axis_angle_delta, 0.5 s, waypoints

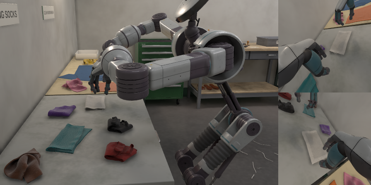R 635 -431 927, -1 0 -100, 72 69 -1, 48, tips 21 24 153, 30 92 155, 5 92 155. L 620 -85 962, 0 1 -100, -76 65 1, 46, tips 21 -25 153, 30 -91 155, 5 -92 155. Base. Camera 586 1332 1394, -12 -95 -30, -99 12 1

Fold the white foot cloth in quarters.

right position: 2.1 1.8 -3.4; rotation: 0.01 0.00 1.00 28.0; gripper: 4.9; thumb: 0.0 0.0 0.0; index: 0.0 0.0 0.0; middle: 0.0 0.0 0.0
left position: 3.9 10.6 -1.8; rotation: -0.01 0.01 -1.00 32.1; gripper: 4.6; thumb: 0.0 0.0 0.0; index: 0.0 0.0 0.0; middle: 0.0 0.0 0.0
base: 0.0 0.0 0.0
